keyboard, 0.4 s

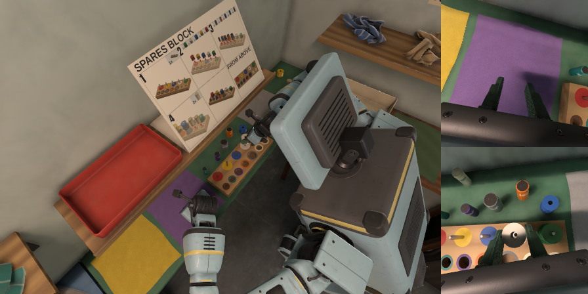R 63 877 602, -45 85 27, 50 0 86, 37. L -171 885 301, -38 86 33, 64 -1 77, 38. Base. Camera 969, -5 84 54, 100 6 0

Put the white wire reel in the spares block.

R> f9 x11
